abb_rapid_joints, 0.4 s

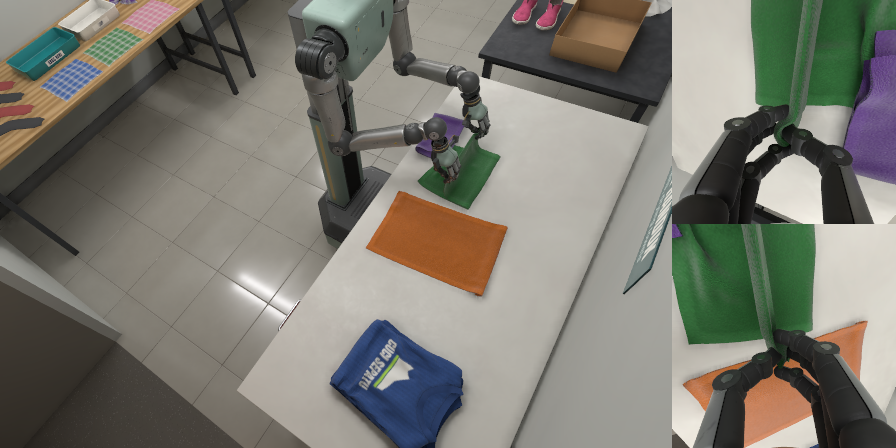R joints 4 5 -20 110 0 -95 22, 522 -128 917, 31 0 -95, 95 -3 31, 3, tips 0 -11 144, 23 -3 145, 0 9 148, -23 -7 142. L joints 4 1 -14 109 -20 -95 33, 523 122 917, 31 -1 -95, -95 1 -31, 3, tips 0 6 142, 23 -1 145, 0 -15 148, -23 10 142. Torso joints 865. Base. Camera 892 -1107 2266, -39 37 -84, 82 55 -14
T_ROB_R: MoveAbsJ [4.3,5.2,-20.2,109.9,0.1,-95.2,22.3], vmax, fine, tool0;
T_ROB_R: g_MoveTo 2.6;
T_ROB_R: Set_thumb [0.0,-11.3,143.9];
T_ROB_R: Set_index [23.0,-2.9,144.8];
T_ROB_R: Set_middle [0.0,9.0,148.3];
T_ROB_R: Set_ring [-23.0,-6.5,141.6];
T_ROB_L: MoveAbsJ [3.8,1.3,-13.9,109.2,-20.0,-94.9,33.4], vmax, fine, tool0;
T_ROB_L: g_MoveTo 3.2;
T_ROB_L: Set_thumb [0.0,5.9,141.8];
T_ROB_L: Set_index [23.0,-1.0,145.4];
T_ROB_L: Set_middle [0.0,-15.0,148.0];
T_ROB_L: Set_ring [-23.0,10.2,141.5];
Set_torso [864.6];
Set_base [0.0,0.0,0.0];

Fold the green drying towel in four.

T_ROB_R: MoveAbsJ [4.3,5.1,-20.0,109.8,0.1,-95.2,22.1], vmax, fine, tool0;
T_ROB_R: g_MoveTo 0.0;
T_ROB_R: Set_thumb [0.0,10.0,132.4];
T_ROB_R: Set_index [23.0,-11.8,139.7];
T_ROB_R: Set_middle [0.0,-9.2,139.9];
T_ROB_R: Set_ring [-23.0,-8.1,140.1];
T_ROB_L: MoveAbsJ [3.8,1.2,-13.8,109.0,-20.0,-94.9,33.2], vmax, fine, tool0;
T_ROB_L: g_MoveTo 0.0;
T_ROB_L: Set_thumb [0.0,-10.7,132.7];
T_ROB_L: Set_index [23.0,7.3,141.1];
T_ROB_L: Set_middle [0.0,2.5,141.0];
T_ROB_L: Set_ring [-23.0,10.9,141.1];
Set_base [-0.8,0.0,0.0];
